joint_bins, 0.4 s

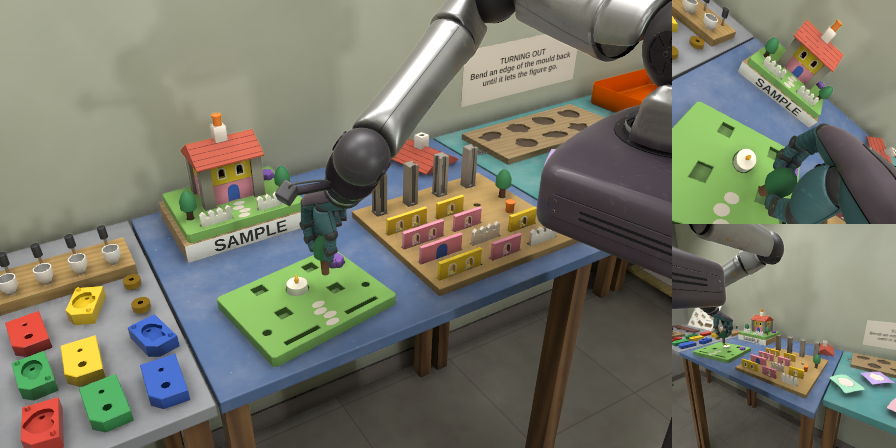R joints 15 89 62 109 46 -80 -58, 482 207 101, 0 0 -100, 97 -26 0, 26, tips 15 24 124, 24 66 126, 7 66 125, -10 42 57, -21 41 52. Torso joints 862. Base. Camera -181 748 671, 64 -56 -52, -67 -74 -4

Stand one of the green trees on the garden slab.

81 138 140 87 142 118 127 31 128 128 128 128 128 128 128 128 128 128 128 128 128 128 128 125 128 128 128
